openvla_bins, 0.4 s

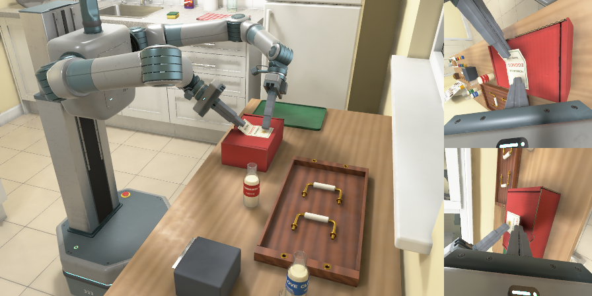R 65 -83 1349, 78 63 4, -52 62 59, 0. L 151 -77 1343, -22 97 -13, 28 19 94, 0. Base. Camera 714, -1 -86 -50

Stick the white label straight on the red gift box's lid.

128 128 129 128 128 128 0 119 115 124 128 127 128 0 128 128 128
